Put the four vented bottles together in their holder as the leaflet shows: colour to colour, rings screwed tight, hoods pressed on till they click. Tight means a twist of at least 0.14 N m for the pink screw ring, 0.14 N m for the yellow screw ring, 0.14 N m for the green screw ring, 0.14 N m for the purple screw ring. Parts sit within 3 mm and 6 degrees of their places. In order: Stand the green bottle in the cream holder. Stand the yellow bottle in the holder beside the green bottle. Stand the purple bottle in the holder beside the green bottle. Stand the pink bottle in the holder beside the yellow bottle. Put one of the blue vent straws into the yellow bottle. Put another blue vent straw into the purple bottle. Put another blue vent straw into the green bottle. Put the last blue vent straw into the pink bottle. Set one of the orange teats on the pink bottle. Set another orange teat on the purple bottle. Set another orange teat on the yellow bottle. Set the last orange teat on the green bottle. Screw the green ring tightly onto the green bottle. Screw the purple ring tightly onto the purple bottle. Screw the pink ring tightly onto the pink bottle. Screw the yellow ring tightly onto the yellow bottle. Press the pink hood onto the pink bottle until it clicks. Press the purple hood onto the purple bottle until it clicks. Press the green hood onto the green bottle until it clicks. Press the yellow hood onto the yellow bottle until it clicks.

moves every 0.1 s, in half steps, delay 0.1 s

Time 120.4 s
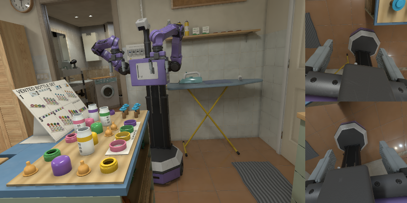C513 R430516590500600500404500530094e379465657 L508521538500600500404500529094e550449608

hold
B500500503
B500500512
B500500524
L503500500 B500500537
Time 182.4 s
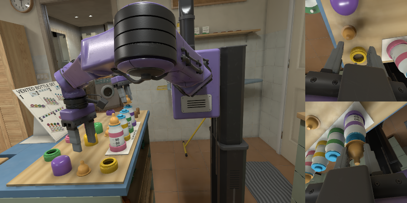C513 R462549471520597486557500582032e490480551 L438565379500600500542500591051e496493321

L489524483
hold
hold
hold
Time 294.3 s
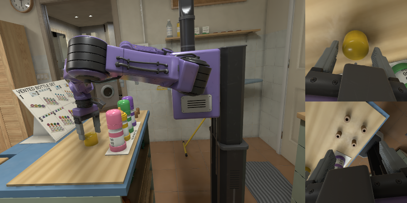C513 R460535521500600499578500563094e524493575 L424575428500600500555500584072e461496356

L500522500
hold
hold
L500500500500502500460
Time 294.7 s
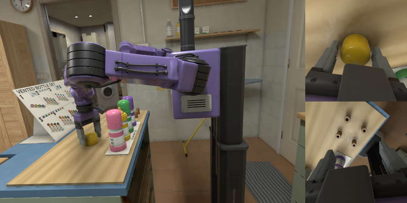C513 R460535521500600499578500563094e524493575 L424579428500600500555500584072e460499356

L500500500500502500460
L500500500500500500460
L501500499500500500490
L501498499500500500490
L500488500500500500490
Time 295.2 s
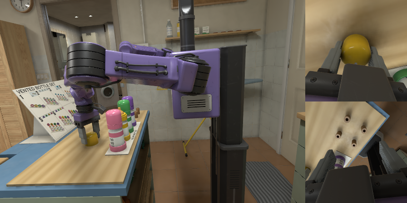C513 R460535522500600499578500563094e524493575 L424580428500600500555500583057e460499356

L500472500
L501444501
L506418500e513462496
L510394501e520452492
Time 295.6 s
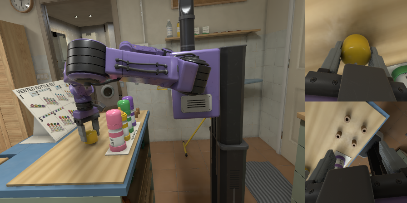C513 R460535521500600499578500563094e524493575 L424575428500600500555500583057e461497356

L518384502e523448492
L530380502e527442490
L542384503e530442490
L561398505499502499500e534444489
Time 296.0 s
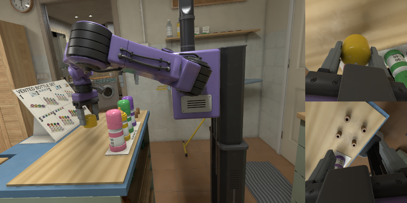C513 R460535521500600499578500563094e524493575 L427556428500600500555500583057e465488354

L578416508e535450488
L596438509e535458485
L607458509e533466482
L609478508499502499500
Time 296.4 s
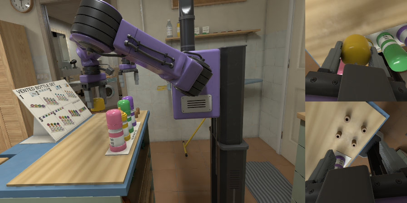C513 R460536522500600499578500563094e524493575 L441539429499600500556500583057e473478350

L600490508
L573504506
L547514505
hold
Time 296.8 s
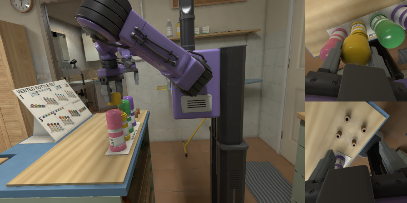C513 R460535521500600499578500563094e524493575 L457538430499600499557501582057e476474349

L506508500501502499500
L500502500
hold
hold
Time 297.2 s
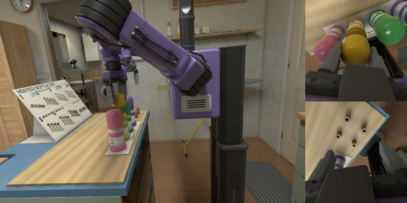C513 R460536521500600499578500563094e524493575 L459539430500600500557500582057e476474349

L500508500
L500520500500498500500
L500536500e486518500
L500546500e483524500
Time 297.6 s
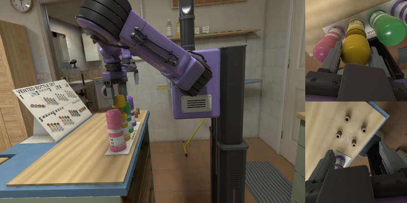C513 R460535522500600499578500563094e524493575 L459542430500600500557500582057e475475349

L500544500
L500536500
L500528500
L501526499
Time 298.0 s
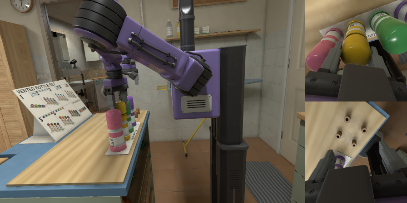C513 R460535521500600499578500563094e524493575 L459549430500600500557500582057e473478349

L501524499
L500520500
L500522500
L500520500
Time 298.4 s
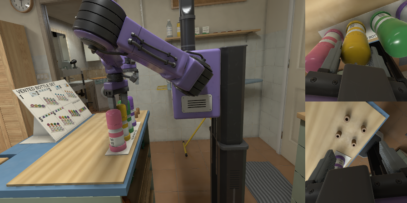C513 R460535521500600500578500563094e524493575 L459551430499600500557501582057e472479349

L500512500
L501500499
L500488500
L500476500e504496496
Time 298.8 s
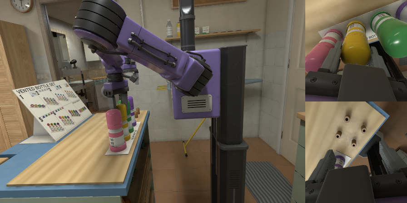C513 R460536521500600499578500563094e524493575 L459551430499600500557500582057e472479349

L500474500
hold
hold
hold
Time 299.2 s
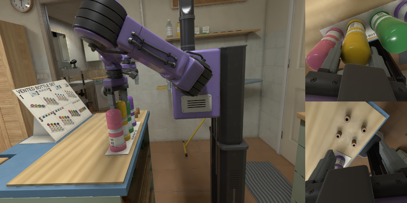C513 R460535521500600499578500563094e524493575 L459547430500600500557500582057e473478349

L500506500
L500514500
L501520499
L501520499500500500514
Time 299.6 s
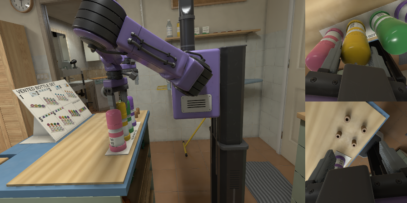C513 R460535522500600499578500563094e524493575 L459549430500600500557500582057e473479349

L500514500500500500510
hold
hold
L500498500
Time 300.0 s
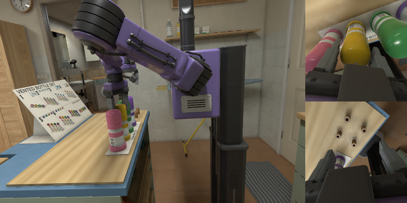C513 R460535522500600499578500563094e524493575 L459551430500600500557500582067e472479349

L500486500
L500470500
L500438497
L499412493e528472489
L494394480e537470480
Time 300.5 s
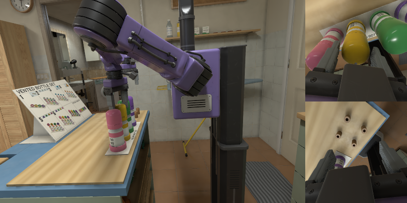C513 R460535521500600499578500563094e524493575 L459547430500600500557500582067e474477349

L492394463e540478472
L485418439e544492457
L481450418499500499519e543514441
L473478395
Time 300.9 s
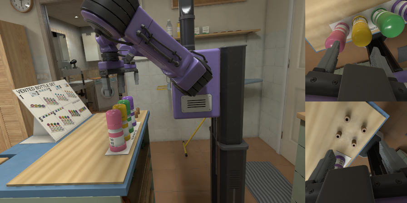C513 R460535522500600499578500563094e524493575 L457529425500600500557500582067e481473344

L470492381499500499516
L466496371
L468498371e553560428
L468498377
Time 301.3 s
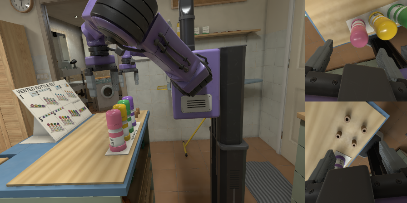C513 R460535521500600499578500563094e524493575 L452526406500600501557499582094e489480331

L473500387
L477500411
L485500439
L492500469
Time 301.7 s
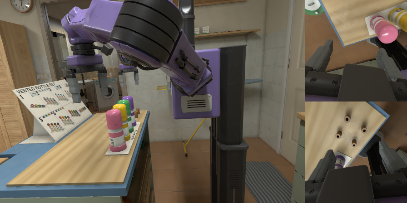C513 R460535521500600499578500563094e524493575 L447525386500600501557499582094e497489321

hold
hold
hold
hold
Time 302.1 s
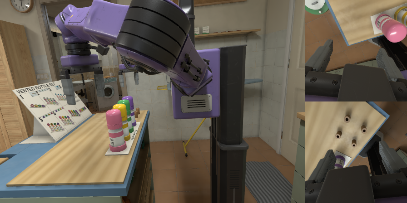C513 R460535522500600499578500563094e524493575 L446525382500600500557500582094e499491320

hold
hold
hold
hold
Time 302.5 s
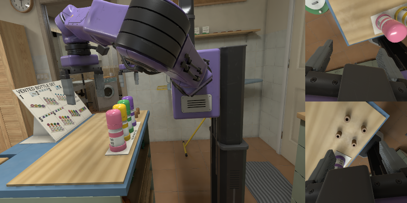C513 R460535521500600499578500563094e524493575 L446525382500600500557500582094e499491320

hold
hold
hold
hold
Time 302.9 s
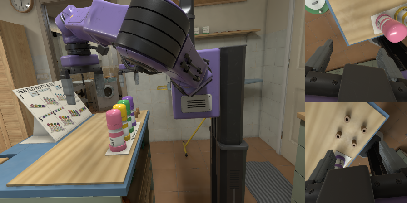C513 R460535521500600499578500563094e524493575 L446525382500600500557500582094e499491320

done
